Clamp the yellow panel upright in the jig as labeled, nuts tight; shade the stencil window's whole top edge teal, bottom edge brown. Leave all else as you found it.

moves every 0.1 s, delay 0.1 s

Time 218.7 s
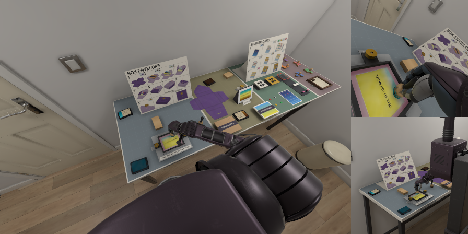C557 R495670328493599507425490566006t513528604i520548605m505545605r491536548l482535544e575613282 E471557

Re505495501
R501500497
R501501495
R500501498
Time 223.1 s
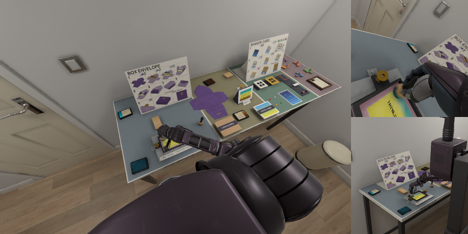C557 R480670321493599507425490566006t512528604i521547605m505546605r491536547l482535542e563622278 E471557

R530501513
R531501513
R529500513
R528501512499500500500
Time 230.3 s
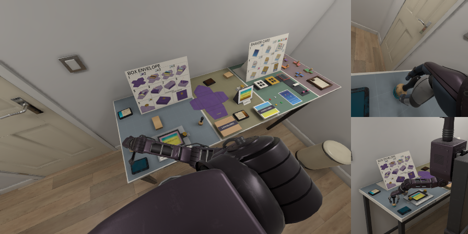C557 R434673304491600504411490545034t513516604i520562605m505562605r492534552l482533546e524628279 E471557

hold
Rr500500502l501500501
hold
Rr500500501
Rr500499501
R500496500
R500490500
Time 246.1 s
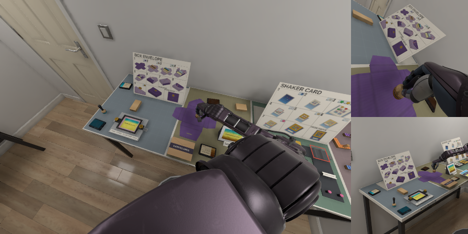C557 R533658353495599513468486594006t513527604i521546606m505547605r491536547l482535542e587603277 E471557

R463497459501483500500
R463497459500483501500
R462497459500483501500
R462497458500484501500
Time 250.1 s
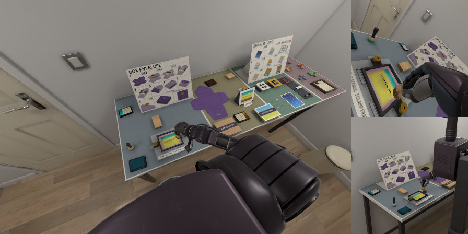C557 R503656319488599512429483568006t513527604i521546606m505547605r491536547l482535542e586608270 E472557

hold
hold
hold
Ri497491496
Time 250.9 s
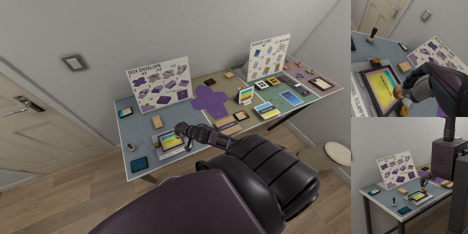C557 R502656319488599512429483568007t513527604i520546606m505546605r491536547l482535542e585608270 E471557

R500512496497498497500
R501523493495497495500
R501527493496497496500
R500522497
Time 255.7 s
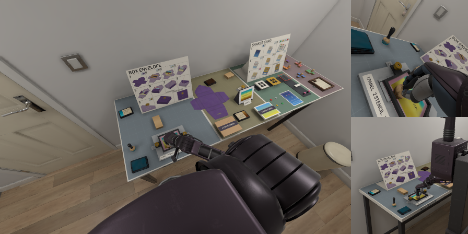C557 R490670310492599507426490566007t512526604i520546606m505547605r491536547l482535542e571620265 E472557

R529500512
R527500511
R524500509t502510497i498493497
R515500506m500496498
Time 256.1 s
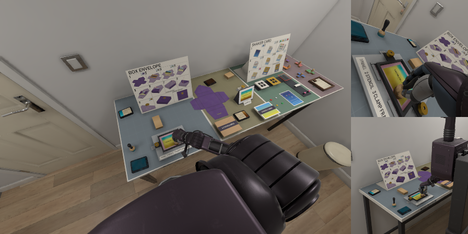C557 R501670315492599507426489566007t512527604i520546606m505547605r491536547l482535542e580613268 E471557

R506501503
R499501504
R497501505
R498500502t502512496i498492497
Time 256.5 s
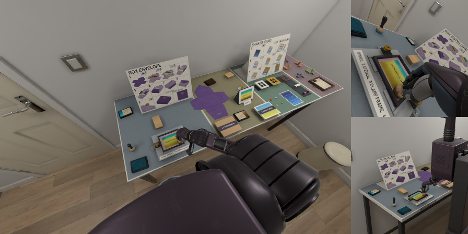C557 R505670317492599507426489566007t513527604i520546606m505546605r491536547l482535542e583610269 E471557

R500500497
R501500496t501513496m500496498
R500501497i498491497m500495498
R495501497
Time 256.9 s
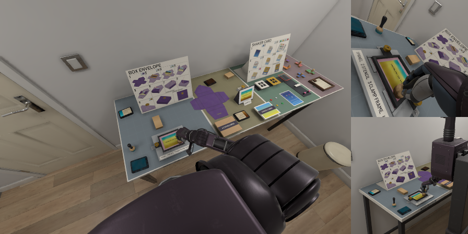C557 R505670317492599507426489566007t513527604i520546606m505547605r491536547l482535542e583610269 E471557

R492501497
R497500499
R503500501
R505500502t502510497i498493497m499496498
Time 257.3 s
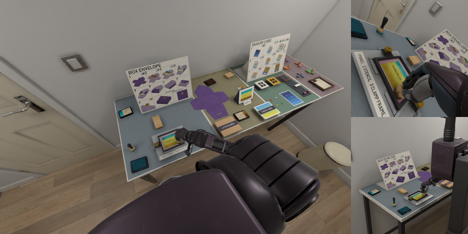C557 R504670316492599507426489566007t512527604i520546606m505547605r491536547l482535542e582611268 E471557

Rt502508498i498494498
hold
Rm500497499
Rt502510497i498492497
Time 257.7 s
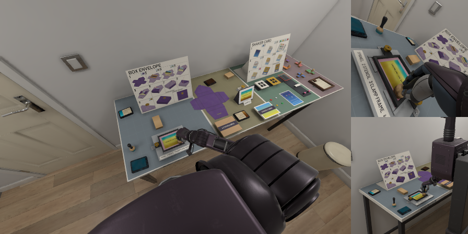C557 R505670317492599507426489566007t512527604i520546606m505547605r491536547l482535542e583610269 E471557

Rt502511497
hold
Rt502512496i498491496m500496498
hold
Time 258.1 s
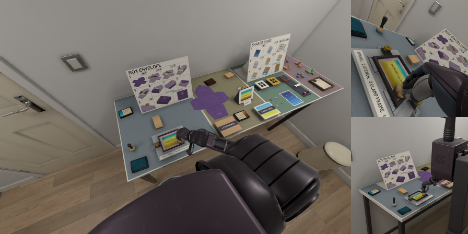C557 R505670317492599507426489566007t512527604i520546606m505547605r491536547l482535542e583610269 E471557

R494501497t502512496
R485501493
R476501488
R471500487
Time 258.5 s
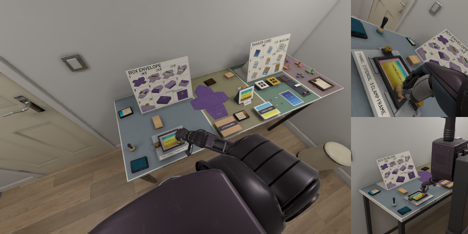C557 R503670316492599507426490566007t512527604i520546606m505546605r491536547l482535542e582612268 E471557

R468500487e478518495
R467500487
R469500488
R471500488
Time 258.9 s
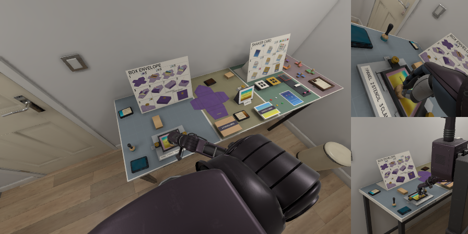C557 R492670311492599507426490566007t512527604i520546606m505547605r491536547l482535542e573619265 E471557

R478500491
hold
R496500501
R498501505
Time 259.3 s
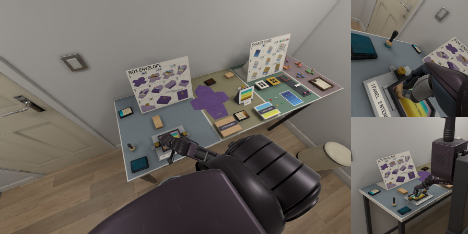C557 R484670307492599507426490566007t512527604i520546606m505547605r491536547l482535542e566623263 E471557

hold
R499501499
R500500495
hold
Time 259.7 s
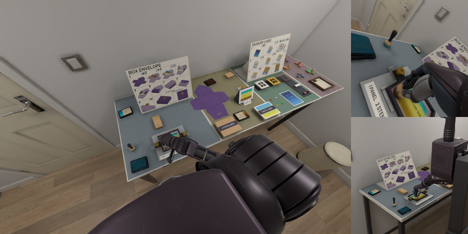C557 R483670308492599507426490566007t512527604i520546606m505547605r491536547l482535542e566623264 E471557

R502500499
R506501502
hold
R498500500
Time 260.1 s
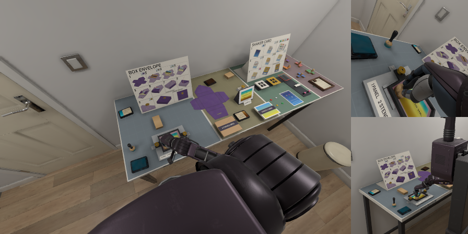C557 R484670307492599507426490566007t512527604i520546606m505547605r491536547l482535542e567623263 E471557

R498500500
R508500505
R520501510
R528501512
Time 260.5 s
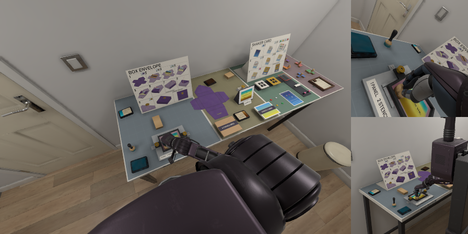C557 R486670308492599507426490566007t512527604i520546606m505547605r491536547l482535542e568622264 E471557

R530501512
R530500513
R529500512
R527500511
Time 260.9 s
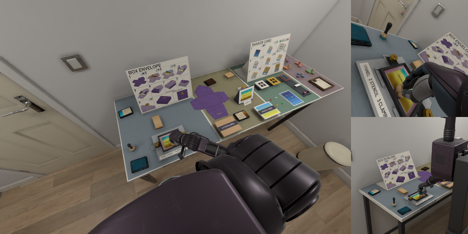C557 R497670313492599507426489566007t512527604i520546606m505547605r491536547l482535542e577616267 E471557

R520501507
R510501504
R501501503
R497501505
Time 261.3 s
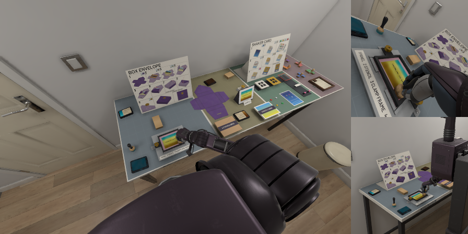C557 R505670316492599507426489566007t512527604i520546606m505547605r491536547l482535542e583610269 E471557

hold
R500500499
R501500496
R501501496
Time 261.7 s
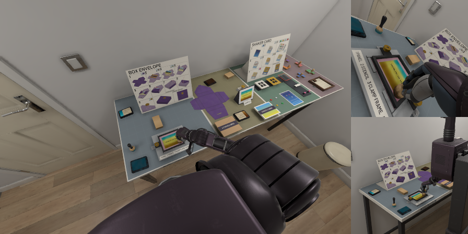C557 R505670317492599507426489566007t512527604i520546606m505547605r491536547l482535542e583610270 E471557

R498501497
R494501497
R494500498
R500500500
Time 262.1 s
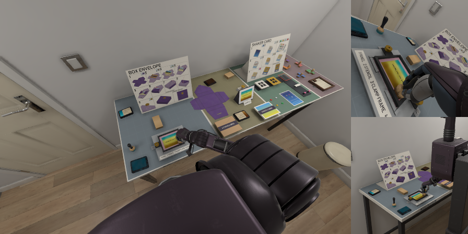C557 R505670316492599507426489566007t512527604i520546606m505547605r491536547l482535542e583610268 E471557

R499500500
R489501496
R477500491
R470500488
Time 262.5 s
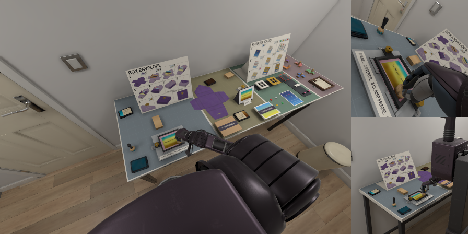C557 R503670315492599507426490566007t512527604i520546606m505547605r491536547l482535542e582611268 E471557

R468500487
R468500487
R469500488
R471500489
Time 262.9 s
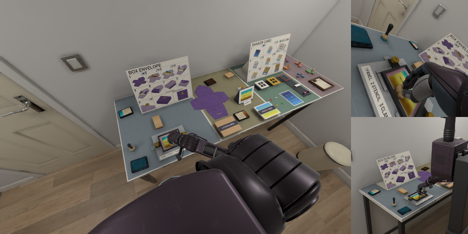C557 R492670311492599507426490566007t512527604i520546606m505547605r491536547l482535542e573619265 E471557

R478500492
R488500495
R495500500
R497501504
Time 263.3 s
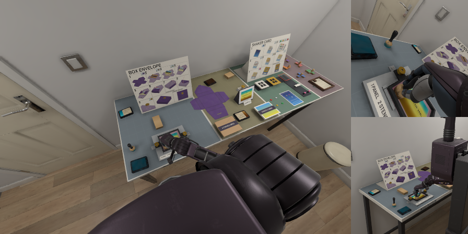C557 R484670307492599507426490566007t512527604i520546606m505547605r491536547l482535542e566624262 E471557

R498501504
R500501499
R501500496
hold
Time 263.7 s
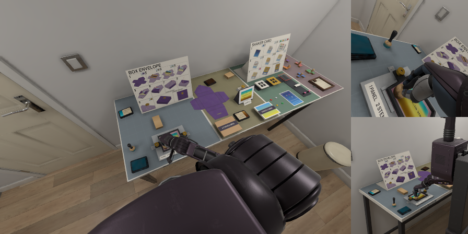C557 R483670308492599507426490566007t512527604i520546606m505547605r491536547l482535542e565624263 E471557

R502500500
R506501502
R504501502
R498500499
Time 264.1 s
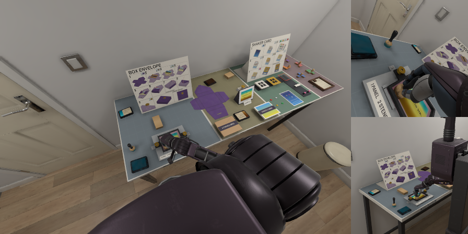C557 R484670308492599507426490566007t512527604i520546606m505547605r491536547l482535542e567623263 E471557

R493500498
R494500498
hold
hold
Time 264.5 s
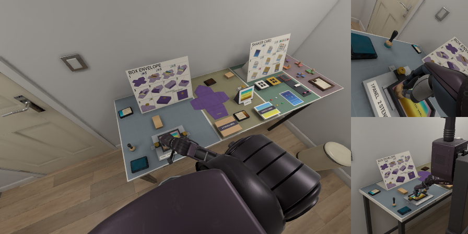C557 R484670307492599507426490566007t512527604i520546606m505547605r491536547l482535542e566624262 E471557

hold
R509501504
R518501509
R527500512e525483512
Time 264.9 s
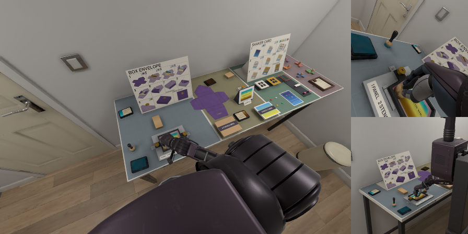C557 R484670308492599507426490566007t512527604i520546606m505547605r491536547l482535542e567623263 E471557

R529500512
R530500513
R529501512
R528501511
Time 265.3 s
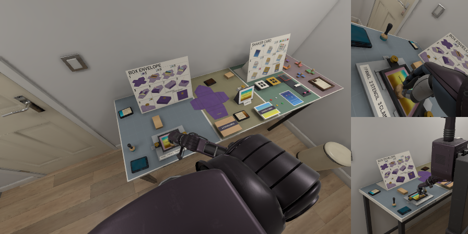C557 R496670312492599507426489566007t512527604i520546606m505547605r491536547l482535542e576616266 E471557

R525501509
R515500506
R505500503
R498501503
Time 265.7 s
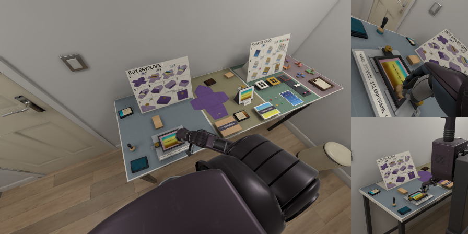C557 R505670316492599507426489566007t512527604i520546606m505547605r491536547l482535542e583610269 E471557

R497501505
R499501502
R501500497
hold
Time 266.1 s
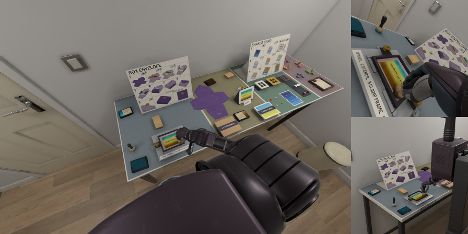C557 R505670317492599507426490566006t512527604i520546606m505547605r491536547l482535542e583610270 E471557

R500501497
R495501498
R493501497
R496500499
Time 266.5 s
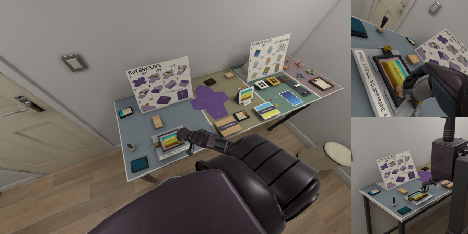C557 R505670316492599507426489566007t512527604i520546606m505547605r491536547l482535542e583610269 E471557

R501500500
R495500498
R484501493
R473500490
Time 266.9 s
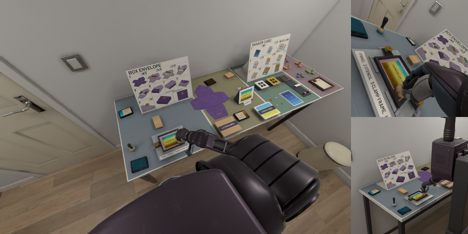C557 R504670316492599507426490566007t512527604i520546606m505547605r491536547l482535542e583611268 E472557

R468500488
R467500487
R468500487
R470500488
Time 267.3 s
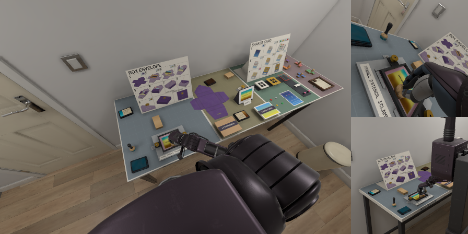C557 R493670311492599507426490567007t512527604i520546606m505547605r491536547l482535542e574618265 E471557

R474500490
R483500493
hold
R497501503
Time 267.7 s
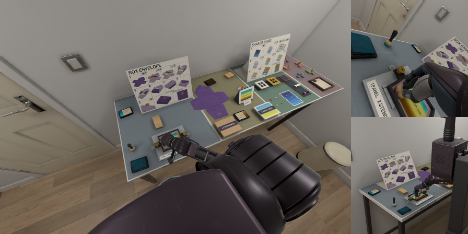C557 R484670307492599507426490566007t512527604i520546606m505547605r491536547l482535542e566623263 E471557

R498501505
R499500502
R500500497
R501501496
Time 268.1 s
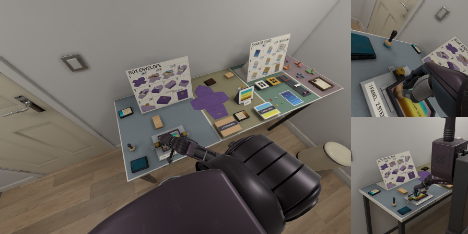C557 R483670308492599507426490566007t512527604i520546606m505547605r491536547l482535542e565624263 E471557

hold
R503500501
R506500503
R502500501
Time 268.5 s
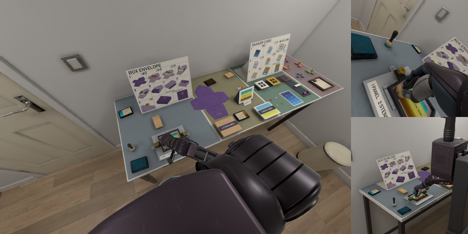C557 R484670307492599507426489566007t512527604i520546606m505547605r491536547l482535542e566623263 E471557

R495501498
hold
hold
R498500499
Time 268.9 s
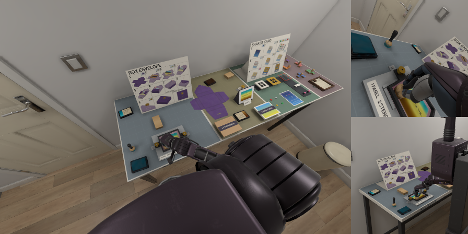C557 R484670307492599507426489566007t512527604i520546606m505547605r491536547l482535542e566623262 E471557

hold
hold
hold
hold
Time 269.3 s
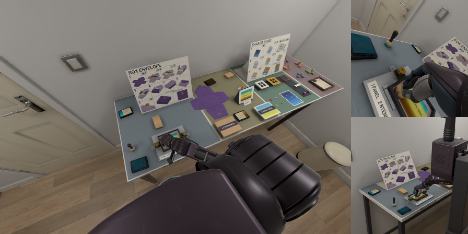C557 R484670307492599507426489566007t512527604i520546606m505547605r491536547l482535542e566623262 E471557

R500499502
R500497504
R501492504
R501487505
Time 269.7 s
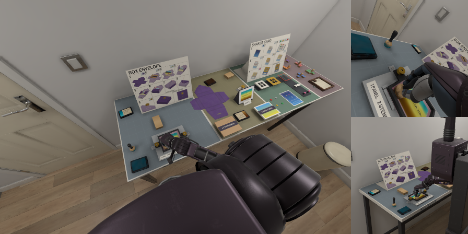C557 R484669308492599507426490566006t512527604i520546606m505547605r491536547l482535542e566623263 E471557

R508482513500502499500
R515481524500505500500
R523488534500507500500
R528496541500507500500
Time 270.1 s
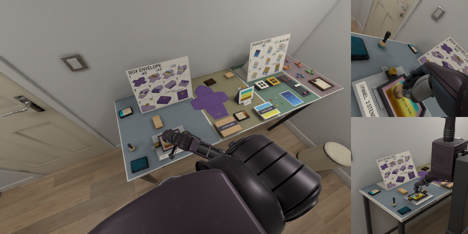C557 R487663313493599507428490568006t512527604i520546606m505547605r491536547l482535542e569621267 E471557

R532503544500507499500
R533505543500507500500
R536507540500507500500
R540507536500507500500
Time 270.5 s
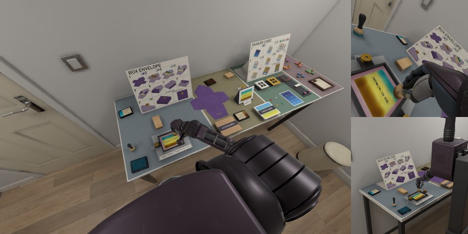C557 R499663329493600507435490575006t512527604i520546606m505547605r491536547l482535542e575616274 E471557

R544506530500507499500
R548506525501508499500
R549506521501507500500
R550506517500507500500
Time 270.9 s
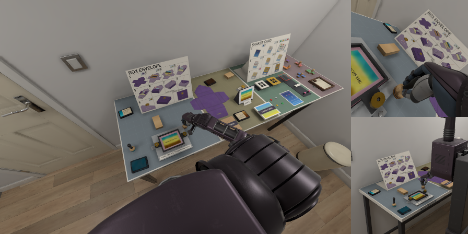C557 R516666341494600508442490581006t512527604i520546606m505547605r491536547l482535542e582609277 E471557

R547506514500507500500
R543506512500507499500
R534508509500505499500
R526510508500504499500
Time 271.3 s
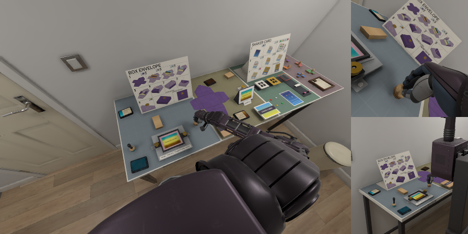C557 R535668348495600508450490586006t512527604i520546606m505547605r491536547l482535542e589601277 E471557

R514510504
R504507501
R499505499
R499504499t502510497i499494498m500497499
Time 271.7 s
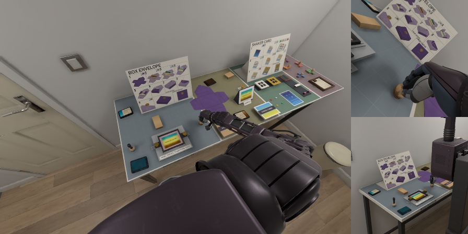C557 R542672350496600509453490588006t512527604i520546606m505547605r491536547l482535542e590599278 E471557

R499503500t501503499i500498499m500499499
Rt500499500i500501500m500501500
Rt500497500i500503500m500503500
Rt500495500i500505500m500506500
